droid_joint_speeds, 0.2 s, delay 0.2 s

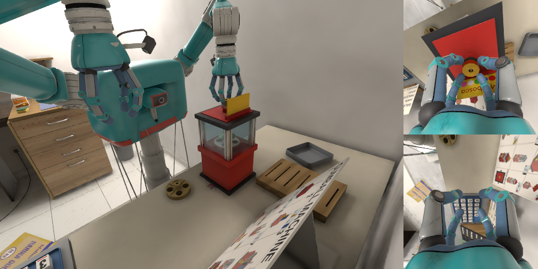R joints 112 76 -82 94 -62 104 -80, 433 -326 382, -1 0 -100, 54 -84 0, 43, tips 0 -28 123, 28 0 123, 0 28 123, -28 0 123. L joints 132 29 -112 76 -39 76 159, 456 25 316, 0 0 -100, -23 97 0, 38, tips 0 26 123, 26 0 123, 0 -26 123, -25 0 123. Torso joints 490. Base. Camera 760 -479 484, -57 69 -45, 79 61 -7

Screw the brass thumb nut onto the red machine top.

[0.00, 0.00, 0.00, 0.00, 0.00, 0.00, 0.00, 0.66, 0.000, 0.000, 0.000, 0.000, 0.000, 0.000, 0.000, 0.000, 0.000, 0.000, 0.000, 0.000, 0.00, 0.00, 0.00, 0.00, 0.00, 0.00, 0.00, 0.89, 0.000, -0.035, -0.015, -0.051, 0.000, -0.024, 0.000, 0.054, -0.023, 0.051, 0.000, -0.023, 0.000, 0.000, 0.000, 0.00]
